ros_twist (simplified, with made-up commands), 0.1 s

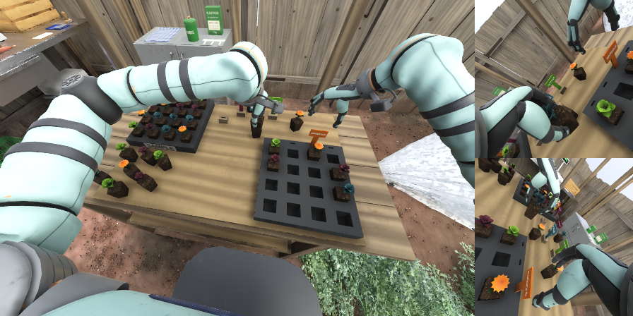R 553 -162 148, -1 0 -100, 60 80 -1, 63, tips 12 1 105, 18 77 105, 3 77 105. L 520 27 150, 0 1 -100, -98 22 0, 29, tips 13 -17 104, 17 -58 105, 3 -58 105. Base. Head 10 46. Camera 155 14 466, 56 12 -82, 17 -98 -3

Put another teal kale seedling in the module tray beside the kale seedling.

right_twist: {linear: {x: 0.142, y: 0.071, z: -0.034}, angular: {x: -0.07, y: 0.00, z: -0.63}}
right_gripper: {position: 0.063}
right_thumb: {thumb_x: 0.000, thumb_y: 0.000, thumb_z: 0.000}
right_index: {index_x: 0.000, index_y: 0.000, index_z: 0.000}
right_middle: {middle_x: 0.000, middle_y: 0.000, middle_z: 0.000}
left_twist: {linear: {x: -0.147, y: -0.178, z: 0.003}, angular: {x: -0.07, y: 0.00, z: 0.24}}
left_gripper: {position: 0.014}
left_thumb: {thumb_x: 0.000, thumb_y: 0.000, thumb_z: 0.000}
left_index: {index_x: 0.000, index_y: 0.000, index_z: 0.000}
left_middle: {middle_x: 0.000, middle_y: 0.000, middle_z: 0.000}
cmd_vel: {linear: {x: 0.000, y: 0.000}, angular: {z: 0.00}}
head: {pan: 0.00, tilt: 0.00}
